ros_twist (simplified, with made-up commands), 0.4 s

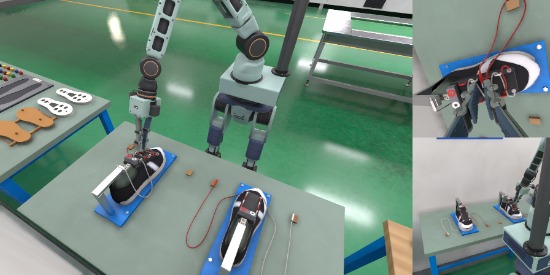R 532 -230 141, 45 -1 -89, -89 2 -45, 12. Base. Camera 892 206 698, -64 -30 -71, -44 90 2

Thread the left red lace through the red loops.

twist: {linear: {x: 0.004, y: -0.072, z: -0.004}, angular: {x: 0.00, y: 0.00, z: 0.00}}
gripper: {position: 0.012}
cmd_vel: {linear: {x: 0.000, y: 0.000}, angular: {z: 0.000}}
